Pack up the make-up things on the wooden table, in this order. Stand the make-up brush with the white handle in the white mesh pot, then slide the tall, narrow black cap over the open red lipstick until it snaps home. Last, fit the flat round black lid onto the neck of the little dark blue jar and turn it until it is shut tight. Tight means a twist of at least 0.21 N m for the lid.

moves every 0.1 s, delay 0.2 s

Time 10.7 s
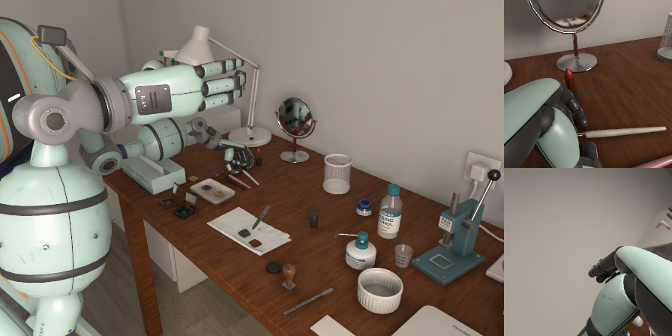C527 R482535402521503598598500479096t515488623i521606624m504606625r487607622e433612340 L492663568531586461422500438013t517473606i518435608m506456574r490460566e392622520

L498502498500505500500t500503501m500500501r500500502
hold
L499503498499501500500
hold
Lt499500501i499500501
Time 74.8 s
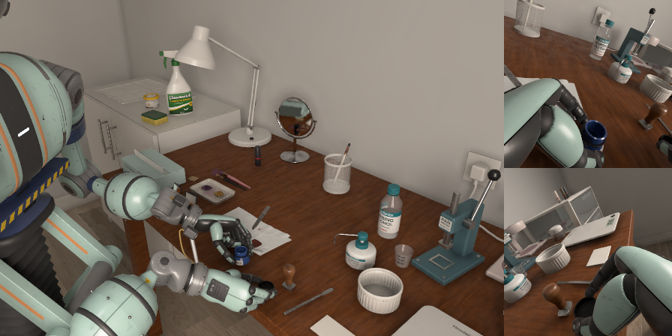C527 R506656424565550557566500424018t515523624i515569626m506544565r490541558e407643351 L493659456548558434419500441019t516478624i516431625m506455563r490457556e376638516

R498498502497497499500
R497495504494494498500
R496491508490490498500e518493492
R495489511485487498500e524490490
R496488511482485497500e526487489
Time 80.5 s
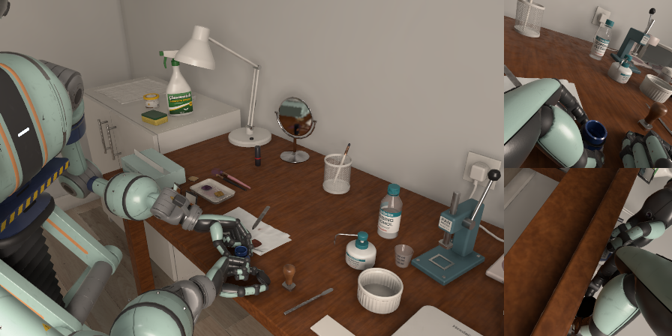C527 R503660435596523516483500599018t516523624i515569626m506544566r490541559e449606333 L493659456548558434419500441019t516478624i516431625m506455563r490457556e376638516

hold
hold
hold
Rt501503500i501497500
Rt499500500i501500500
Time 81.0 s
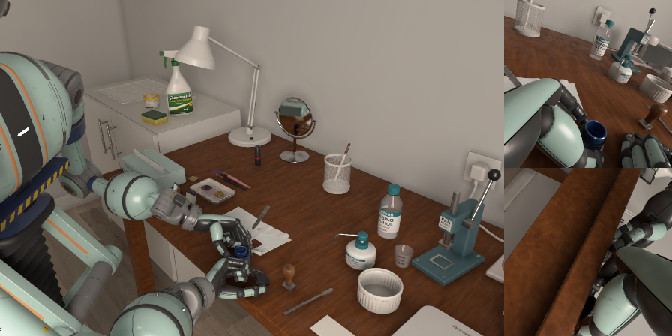C527 R502661434596523516483500599018t516523624i514569626m507544566r490541559e449606333 L493659456548558434419500441019t516478624i516431625m506455563r490457556e376638516

Rt500499500i500501500
Rt500499500
Rt500499500i499501500
Rt500499500i500501500
Rt500495500i500505500
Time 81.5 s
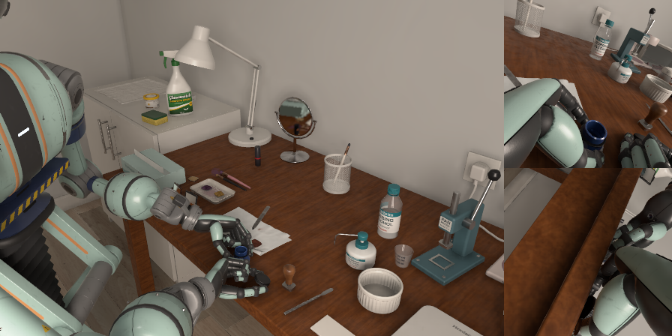C527 R502661434596523516483500599020t516522624i515571626m507544566r490541559e449606333 L493659456548558434419500441019t516478624i516431625m506455563r490457556e376638516

Rt500493500i500507500m500499503r500499503
Rt500495500m500500506r500499505
Ri501502500m500500506r500499505
Rm500500504
Rm500500502r500500502
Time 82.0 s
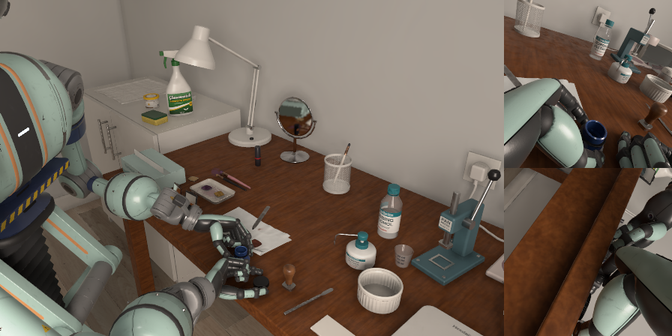C527 R502661434596523516483500599029t515516624i514577626m507543569r490541562e449606333 L493659456548558434419500441019t516478624i516431625m506455563r490457556e376638516

R499498501 Lt500488497i501510498
R499496501m500500501
R498491500
R499486500
R500482500501502503500e508488500
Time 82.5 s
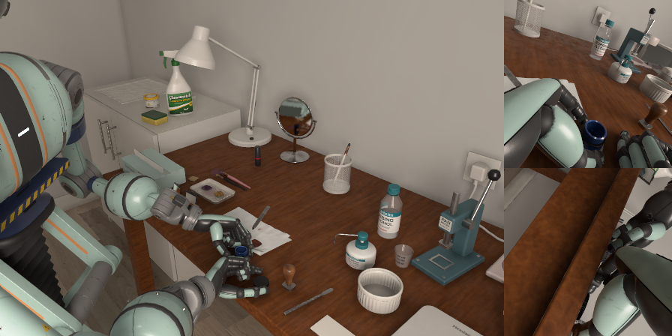C527 R502660435596523516483500599029t515516624i515577626m507543574r490540566e449606333 L493659456548558434419500441019t516478624i516431625m506455563r490457556e376638516

R499478501503505508500e510483501
R499475502505508513500
R500474502506511518500
R500479502506513522500
R501483502507514523500e512481509
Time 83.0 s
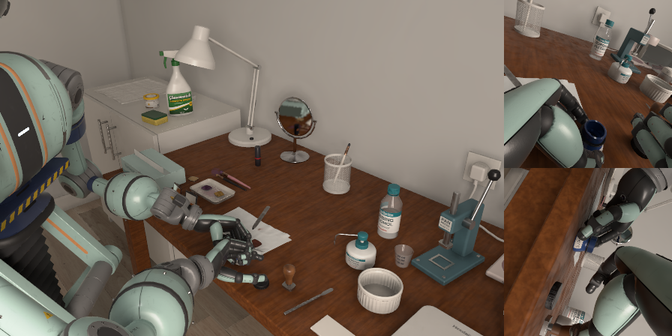C527 R502650435593536510492493599029t515516624i515577626m506543574r490540566e453599331 L493659456548558434419500441019t516477624i516431625m506455563r490457556e376638515

R501488502507515523500e511483510
R501492501507515523500e509486509
R502493501507514523500e507488508
R502495501507514523500e506488507
R503495501507514522500e506488507
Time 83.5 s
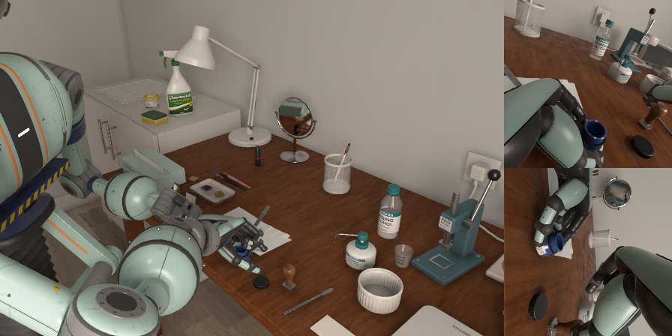C527 R502645435570571495523483596029t515516624i515577626m506543574r490540566e458589335 L493659456548558434419500441019t516477624i516431625m506455563r490457556e376638516

R502495500507514522500e506488507
R502495500507514523500
R502495500507514523500
R503496499507514522500
R503496499507513521500
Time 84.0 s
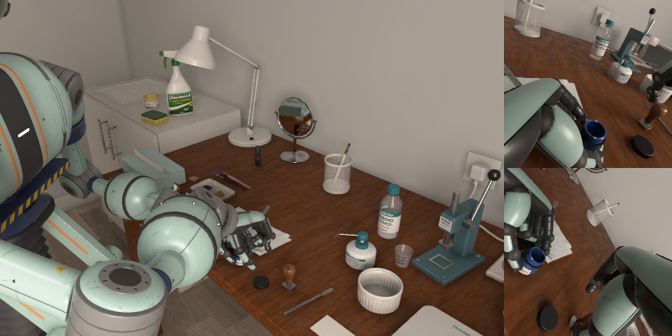C527 R503643435533594493553488584029t515516624i515577626m506543574r490540566e461583338 L493659456548558434419500441019t516477624i516431625m506455563r490457556e376638516

R502497500505510518500
R500498500503507512500
R499499500502504506500
hold
hold
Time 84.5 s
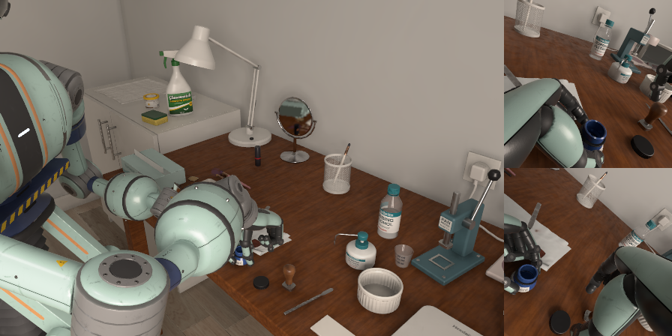C527 R503642435501600499570500571029t515516624i515577626m506543574r490540566e462581339 L493659456548558434419500441019t516477624i516431625m506455563r490457556e376638516

R498499500500500500500
hold
Re499507503
Re495521503
R498500500e491534504
R498501500e488539507
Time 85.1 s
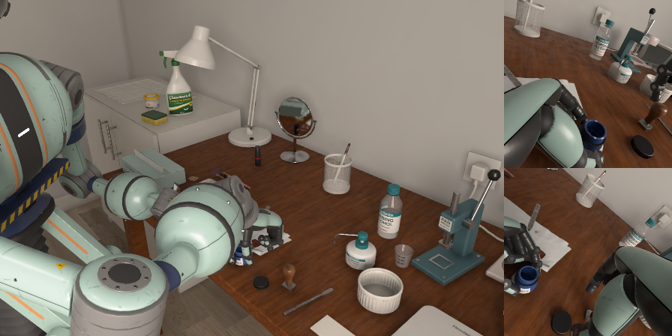C527 R503642435500600500571500571029t515516624i515577626m506543574r490540566e461582339 L493659456548558434419500441019t516477624i516431625m506455563r490457556e376638516

Re487537509
R498500501e487535512
Re486535514 Lt502488498i500511498
Re485533517
R498499501e484531519
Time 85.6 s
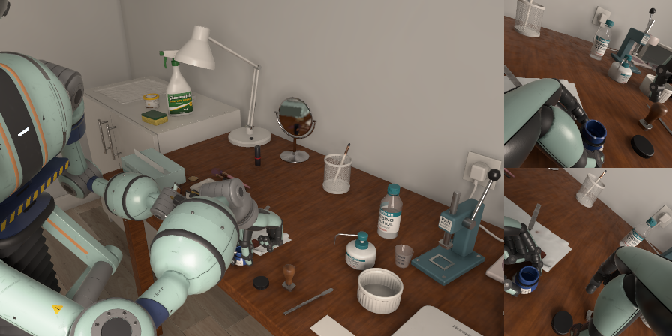C527 R503642435500600500571500571029t515516624i515577626m506543574r490540566e455601341 L493659456548558434419500441019t516477624i516431625m506455563r490457556e376638515

Re484529522
R498499501e484527524
Re483525526
Re483522528
R498500501499500500500e485518527 Lt500489497
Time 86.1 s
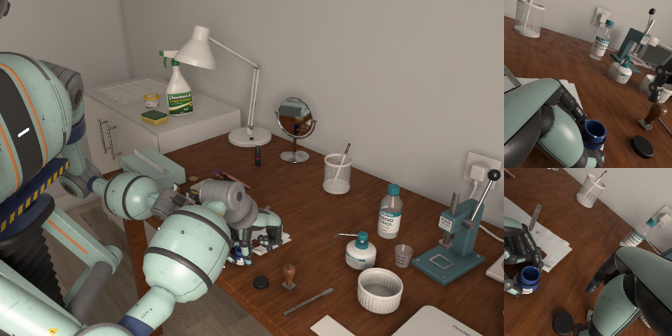C527 R503642435500600500571500570029t515516624i515577626m506543574r490540566e446618350 L493659456548557434419500441019t517477624i515430626m506455563r490457556e376638516

Re493509518
hold
hold
hold
Rt499499500i500503500m500500502
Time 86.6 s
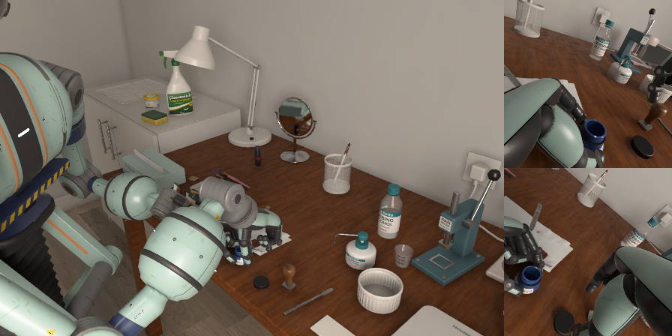C527 R503642435500600500571500570029t515516624i515577626m506543574r490540566e439626359 L493659456548557434419500441019t517477624i515430626m506455563r490457556e376638516

Rt499491501i502512501m499503518 Lt499489498i502512497
Rt500481501i505521500m498522541
Rt500476499i506523499m499545546
Rt500481498i506514499m501554533
Ri504509498m502540513
Rt500495499m501524501
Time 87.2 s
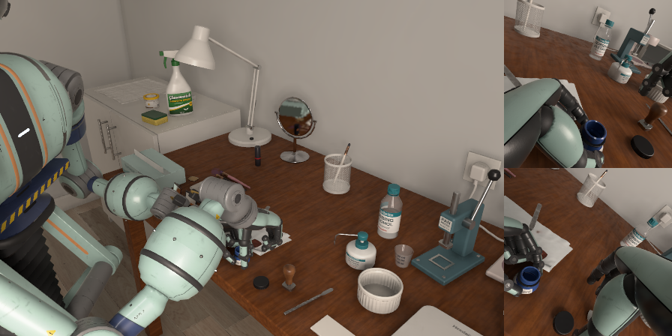C527 R503642435500600500571500570066t515498626i520597626m504561614r490540566e439626359 L493659456548558434419500441019t515478624i516431625m506455563r490457556e376638516

hold
hold
hold
hold
hold
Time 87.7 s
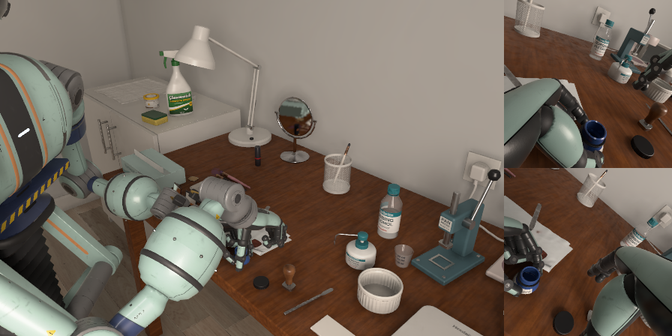C527 R503642435500600500571500570096t515488623i523606624m506606625r490540566e439626359 L493659456548558434419500441019t515478624i516431625m506455563r490457556e376638516

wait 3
R499499500500496500500t500508502i500497501m500497500
R499500500500492500500t500512501i500493501m500493500
R499501499500485500500t500514501i500490501m500490500
R499501499500479500500t500512500i500490500m500489500
R499501500500476501500t500511500i500490500m500489500
R499501500500474501500t500511500i500490500m500489500
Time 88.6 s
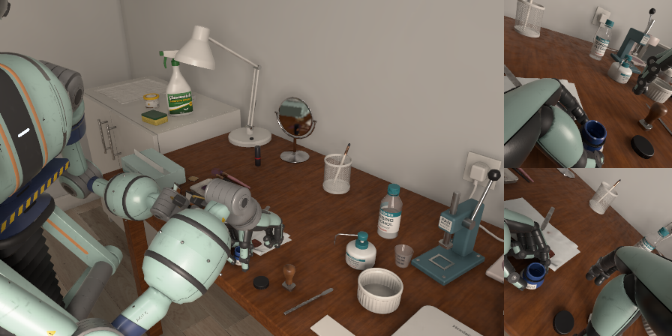C527 R503643435500600499558500581082t515501624i523597626m506598625r490540566e440625358 L493659456548558434419500441019t515478624i516431625m506455563r490457556e376638516

R498502500500473500500t500506500i500489500m500489500
R499502499501473500500t500505500i500490500m500494500
R499502499500473501500t500503500i500496500m500495500
R499501500500473501500t500499500m500499500
R498502500500474500500t500504500i500498500m500497500r500500499
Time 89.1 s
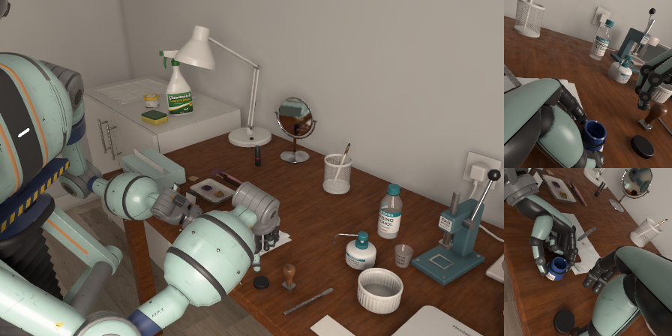C527 R503644435500600500513500599055t515512624i523581625m506583625r490540566e446619356 L493659456548558434419500441019t515478624i516431625m506455563r490457556e376638516

R498503500500475500500t499500500i500499500m500499500r500500501
R498508499500480500500t500502500r500500501 Lt502488498i501510498
R499514500500485500500t500506500i500497500m500496500r500500499
R498520500500492500500t501500500i500499500m500499500r500500499
R498522500t500499500r500499500
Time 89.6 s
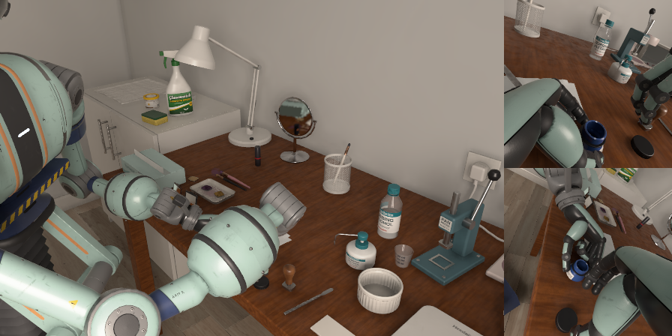C527 R503647435500600500471500596051t515514624i523580626m506581625r490540566e451612361 L493659456548558434419500441019t516478624i516431625m506455563r490457556e376638516

R498520499r500500501
R499515499e502496507
R498511500e505493505
R499508500e505492504
R498506499
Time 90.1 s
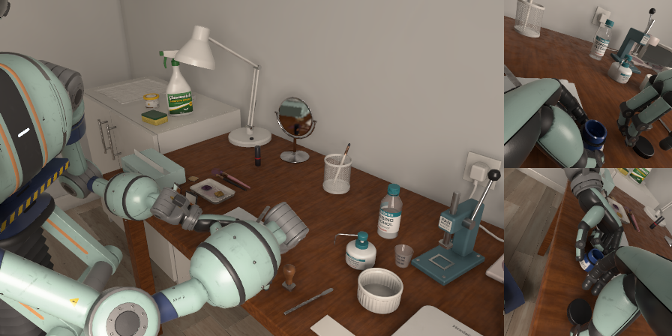C527 R503658435500600500466500594050t515514624i523579626m506580625r490540566e450613363 L493659456548558434419500441019t516478624i516431626m506455563r490457556e376638516

R498503499
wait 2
Rt500504500i500497500m500497500
Rt500505500i500495500m500495500
Rt500505500
Rt500505500i500495500m500495500
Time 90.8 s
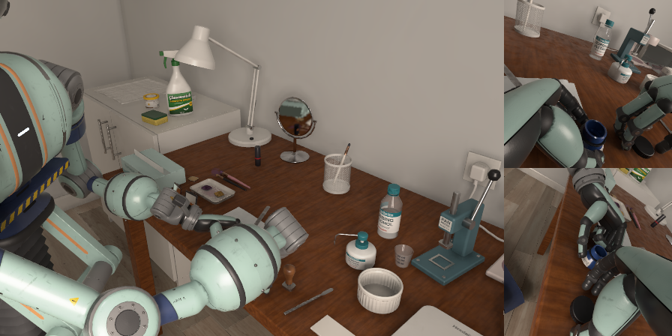C527 R503660435500600501466499594049t515515624i523578625m506579625r490540566e451613362 L493659456548558434419500441019t516477624i516431626m506455563r490457556e376638516

R499501499t500504500i500495500m500495500
Rt500504500i500495500m500495500
Rt500504500i500494500m500495500
Rt500504500i500494500m500495500
Rt500499500i500494500m501500500
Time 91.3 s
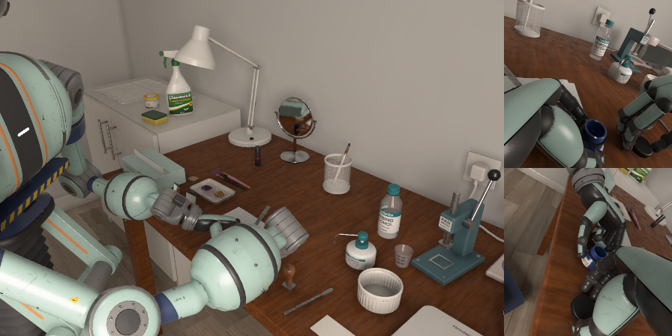C527 R503660435500600501466499594036t515522624i524575626m506571625r490540566e451613362 L493659456548558434419500441019t516477624i516431626m506455563r490457556e376638515

Rt500499500i500493500
Ri500492500
Ri500492499
Ri500491499
R498502498t500504499i499496499m499499500
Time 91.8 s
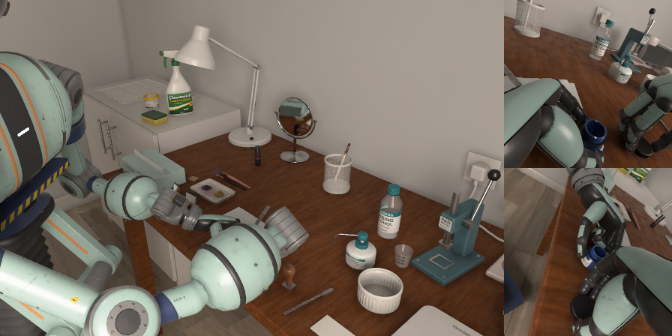C527 R503659435500600501466499594033t515522625i524570626m507570625r490540566e451613362 L493659456548558434419500441019t516477624i516431626m506455563r490457556e376638516

Rt501509498i499495498m499497499r500500499
Rt501514497i499494498m499495498r500500497
R498501499t501514497i499492498m500495498
R498499499t501512498r500500497
R498494499r500500497
